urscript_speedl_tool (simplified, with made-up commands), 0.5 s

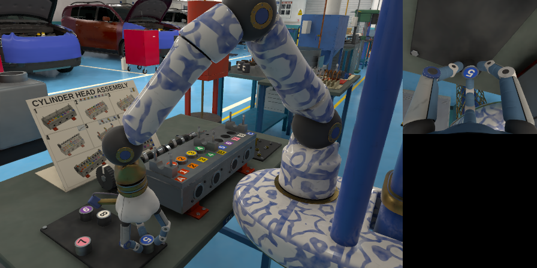R -115 470 536, 10 98 14, 54 -17 82, 32, tips 0 -23 147, 21 12 147, -22 13 147. Base. Camera 507, 1 37 93, 100 -2 0

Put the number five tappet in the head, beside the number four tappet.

speedl(in_tool([0.000, 0.009, -0.056, 0.00, 0.00, -0.02]), a=5)
rq_move(228)
set_thumb([0.000, 0.017, -0.008])
set_index([-0.021, -0.013, -0.010])
set_middle([0.020, -0.011, -0.010])
set_base([0.000, 0.000, 0.000])
